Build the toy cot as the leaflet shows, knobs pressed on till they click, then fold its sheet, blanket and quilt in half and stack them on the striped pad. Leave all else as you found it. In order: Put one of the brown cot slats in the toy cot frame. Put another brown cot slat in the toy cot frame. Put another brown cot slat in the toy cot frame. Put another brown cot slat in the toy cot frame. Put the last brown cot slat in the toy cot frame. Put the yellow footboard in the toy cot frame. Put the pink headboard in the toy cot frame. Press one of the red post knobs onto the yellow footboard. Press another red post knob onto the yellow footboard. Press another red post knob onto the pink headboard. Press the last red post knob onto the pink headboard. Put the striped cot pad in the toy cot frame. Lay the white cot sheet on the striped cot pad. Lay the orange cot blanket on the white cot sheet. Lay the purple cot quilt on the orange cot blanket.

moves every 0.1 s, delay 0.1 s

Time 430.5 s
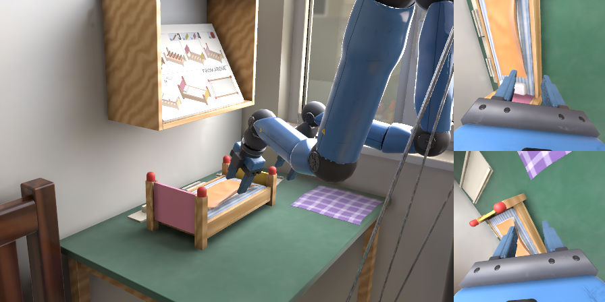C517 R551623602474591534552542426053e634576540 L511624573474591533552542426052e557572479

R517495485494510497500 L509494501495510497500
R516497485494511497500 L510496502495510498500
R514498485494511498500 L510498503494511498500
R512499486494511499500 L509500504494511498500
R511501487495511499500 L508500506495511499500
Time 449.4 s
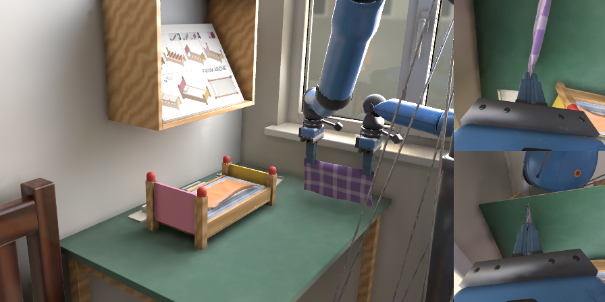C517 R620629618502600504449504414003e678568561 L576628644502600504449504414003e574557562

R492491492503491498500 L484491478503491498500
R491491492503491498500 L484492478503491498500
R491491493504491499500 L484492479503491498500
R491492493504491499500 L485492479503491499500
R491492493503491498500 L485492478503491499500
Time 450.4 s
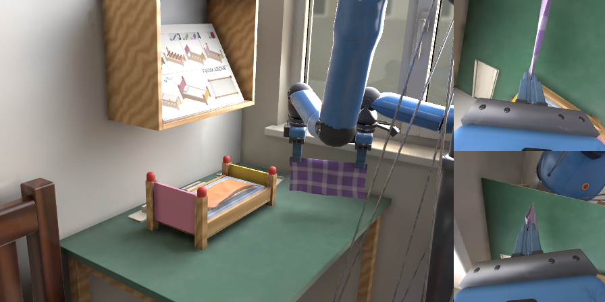C517 R610620610503598519481519404003e682569570 L560620620504598518481519404003e571570529

R489493494503491500500 L486494478503491500500
R488494495504490499500 L486494478503490500500
R487494495504490499500 L486494478503490500500
R487494495503491500500 L486494479503491500500
R487493496503491500500 L486494480503491500500
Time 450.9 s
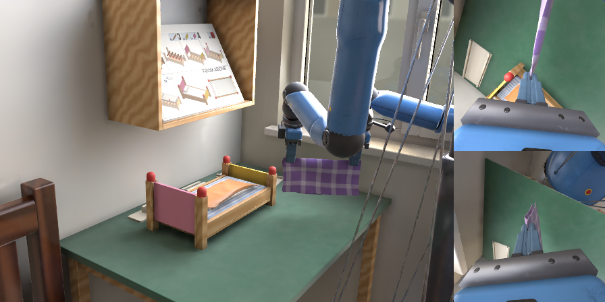C517 R603616606500597526499526403003e680569574 L553616607501597525499525403003e573572515

R487494496503490500500 L487494480503490500500
R486494496503490500500 L487494479503490501500
R485494497503490501500 L486495479503490501500
R484494497503491501500 L487495480503491501500
R484495497504491500500 L487495481503491501500
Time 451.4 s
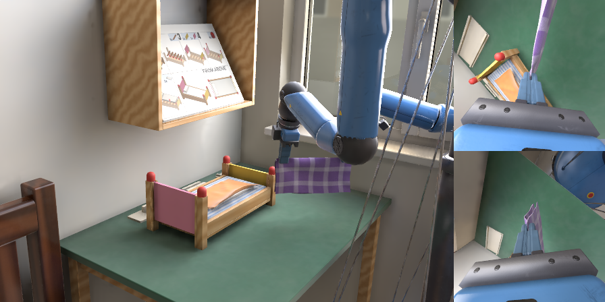C517 R595613604494595531516531406003e677570576 L545613596495595531516531406003e577571503

R484495497504490500500 L487495481503490501500
R484495497503490501500 L487495482503490501500
R483495498503490502500 L488495482503491501500
R482495498503490501500 L488495482503491501500
R482495498503491501500 L488496483503490501500
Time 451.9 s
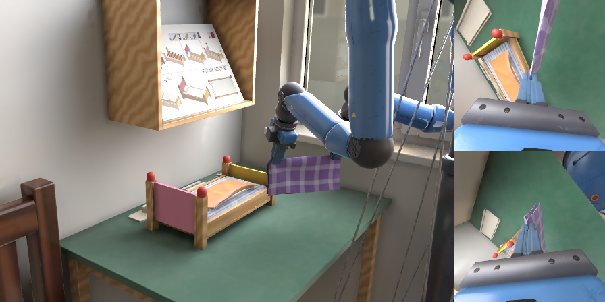C517 R586610602486593535533538413003e672571578 L539610585488593535532537413003e583570494

R482496499503491501500 L488497483503490502500
R482497499503490502500 L488497484503490502500
R482497499503490502500 L488497485502490501500
R481497500503490502500 L489498486502491502500
R480498501502490502500 L489499486503491502500
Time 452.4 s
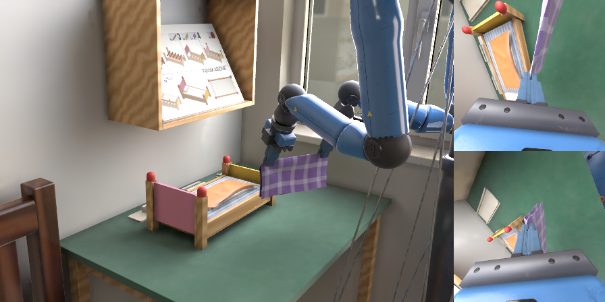C517 R576608602477590537547544423003e667572578 L532608576479591536547542423003e590567489

R479498502502491502500 L488498487503490502500
R478498502503491502500 L487498488502490502500
R477498502503490502500 L487498489502490502500
R477498503503490502500 L487499490502490503500
R476498504503491502500 L487499491502491503500
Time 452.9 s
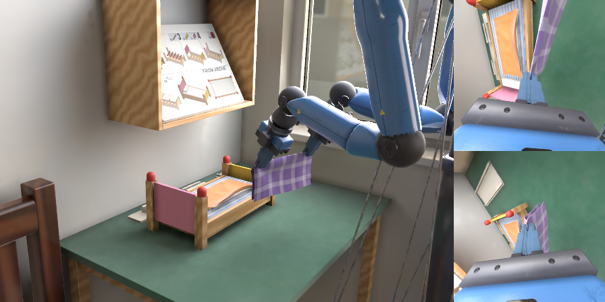C517 R562607602466587536559549436003e660572578 L525607568467587535560548436003e595566487

R475498504502491502500 L486499492502491502500
R475498505502491502500 L486498494502491502500
R478499505502492502500 L487499496502492502500
R481499505501493502500 L489499498502494502500
R485499505501495502500 L492499499501495502500
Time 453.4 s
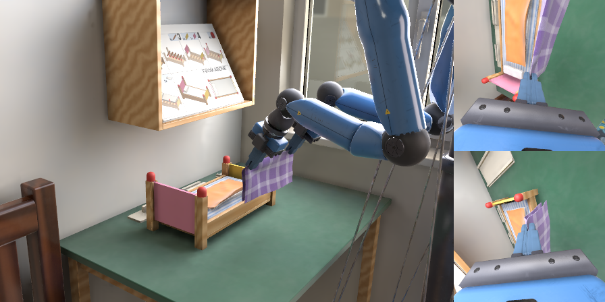C517 R550607604458585533566553447003e652572579 L518607565459585533566553447003e597566488

R490500504501497501500 L494500500500496501500
R493499502501497501500 L496500501500497501500
R496499501
hold
hold
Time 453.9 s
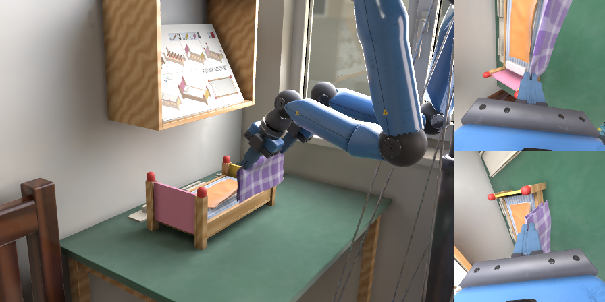C517 R546607606455583532568555451003e650572579 L516607565456584531568554451003e596566489

hold
hold
hold
hold
hold
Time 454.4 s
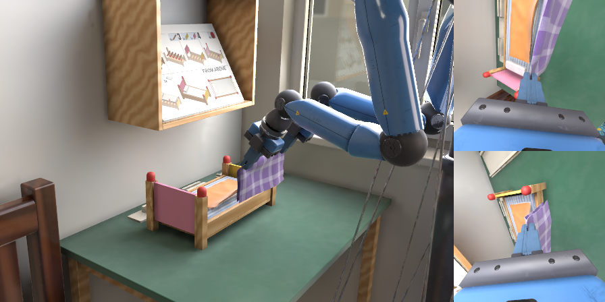C517 R546607606455583532568555451003e650572579 L516607565456584531568554451003e596566488

hold
hold
hold
R497500502 L497500501501500500500
R494501505 L494500503502500501500
R490500507501500501500 L490499505502500502500
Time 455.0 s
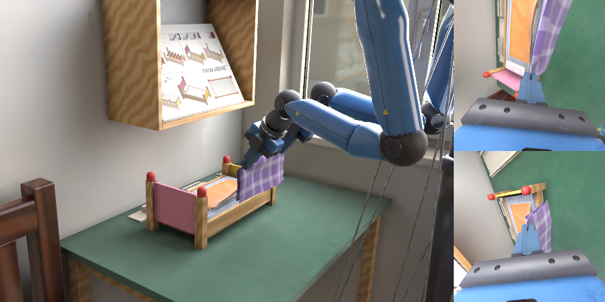C517 R545607607455583532568555451003e649571580 L515607566456584532568555451003e596566489

R487499508502500502500 L487499507501500502500
R484499509502500503500 L484499509502500502500
R482499511502500503500 L482499510502500503500
R482499512502500503500 L481499512502500503500
R482499511502500502500 L482499512502500502500
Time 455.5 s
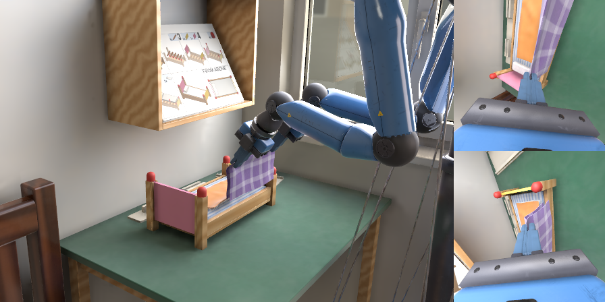C517 R535607612451580535565560453003e642570581 L506607571452580535565560453003e591569495

R482499512502500502500 L482499512501500502500
R482500512 L482500512501500502500
R483500512501500502500 L482500512501500502500
R483500512 L483501512501500501500
R483502512501500501500 L483502512501500501500
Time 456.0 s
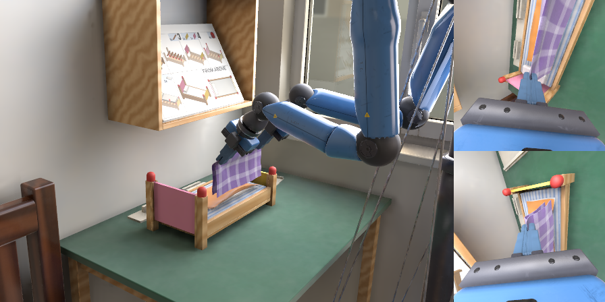C517 R526607618449578536563563454003e633568583 L496607577449578537563563454003e584571503

R483502513502500501500 L483502512501500501500
R483502513501500501500 L483502512501500501500
R483502512 L483502512
R484503512 L483503513
R484503513 L484503513
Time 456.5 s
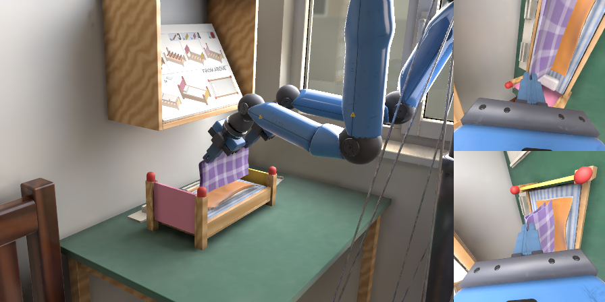C517 R516608625448577537562564455003e624565586 L486608584448577538562564455003e576572510

R484504513 L484504512
R484505512 L484505512
R485505512 L484506512
R485505512 L485506511
R486506511 L486506511
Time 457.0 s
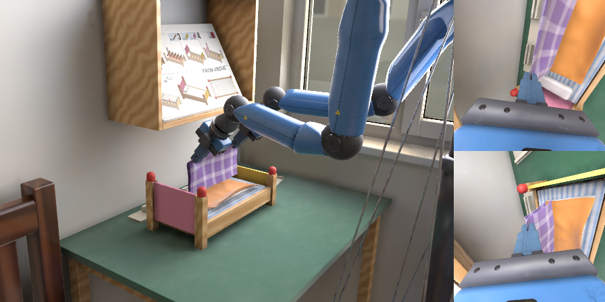C517 R506612632448577537562564455003e613559590 L476612591448577538562564455003e568572518

R488505509 L488505509
R490504508 L490504507
R492503506 L492503506
R495502504 L494503504
R496501503 L496501503
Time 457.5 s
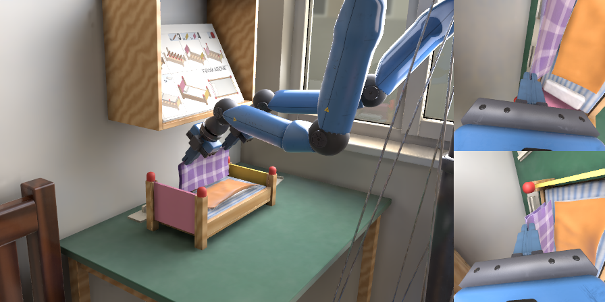C517 R500614636448577537562564455003e606554593 L471614595448577538562564455003e562571522

R498501502 L498500502
hold
hold
hold
hold
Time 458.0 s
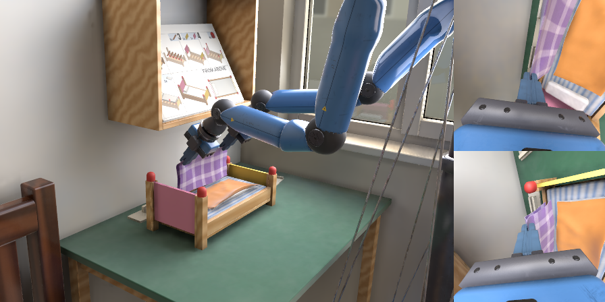C517 R500615637448577537562564455003e606553593 L470615596448577538562564455003e562571522

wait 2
R501501499 L502501499
R503503498 L503503497
R505505497501500501500 L504505496
R506506496 L506506496
R507508494 L507507495
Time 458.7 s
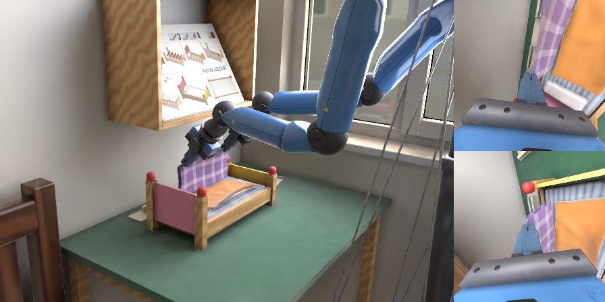C517 R501616636448576538562565455003e608555592 L471617594448577538562564455003e564571521

R508509494 L508509494
R508510494 L508510493
R508510493 L508509494
R508509493 L508509494
R509510494 L509510493
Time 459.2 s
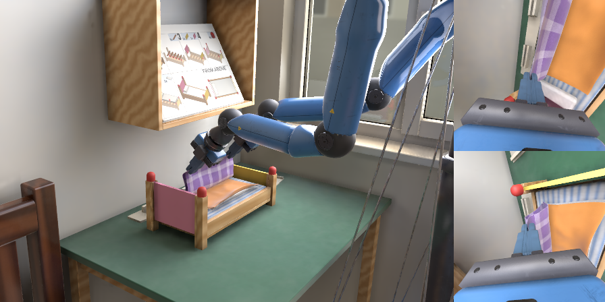C517 R505622632448576538562565455003e612558590 L476622591448577538562564455003e568572517

R508509494 L509510493
R508509494 L508510494
R509510494 L508510494
R508510494 L508509494
R508510493 L508509493
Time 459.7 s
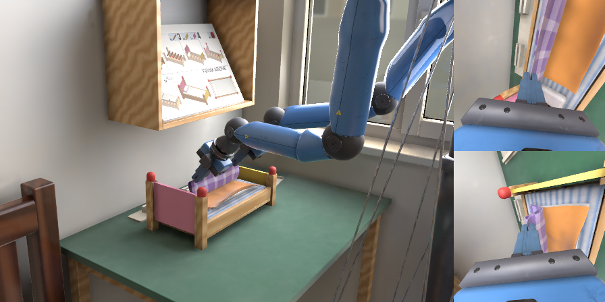C517 R510627629448576538562565455003e616561589 L481627588448577538562564455003e572572514

R509510493 L508510493
R508509494 L509510494
R508509494 L509510494
R508510493 L508509494
R508509493 L508509493
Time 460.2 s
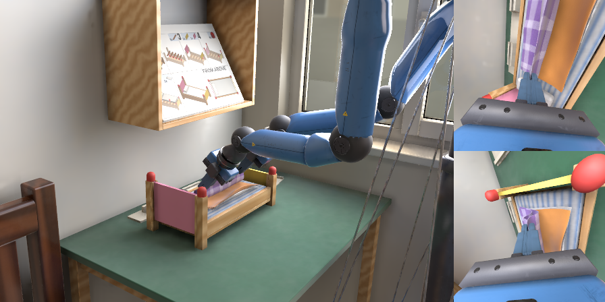C517 R515633626448576538562565455003e620563587 L485633585448577538562564455003e575572511

R509509494 L509509493
R509508494 L509508493
R509507494 L509507493
R509506494 L508506494
R507505495 L506504495
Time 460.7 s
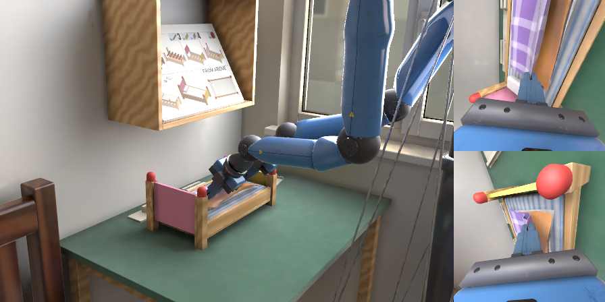C517 R520638622448576538562565455003e625565585 L491638581448577538562564455003e579572508

R505503496 L505503496
R504503497 L504503497
R503502498 L503502498
hold
hold
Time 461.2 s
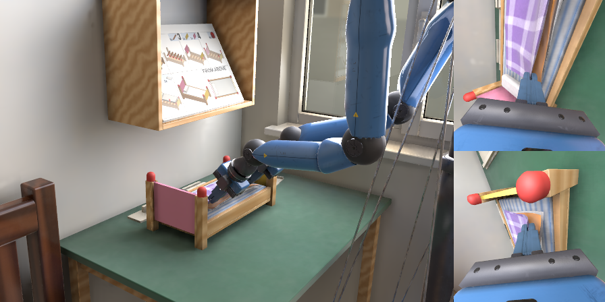C517 R522639620448576538562565455003e627566584 L493639579448577538562564455003e581572506

hold
R500500500500500500515 L500500500500500501514
hold
hold
hold
hold
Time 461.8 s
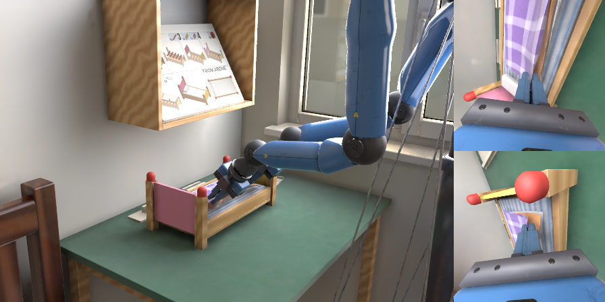C517 R522639620448576538562565455003e626566585 L493639579448576538562564455017e581571506

hold
hold
hold
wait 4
R501498499 L501498499
R503496498500500499500 L502496498500500499500
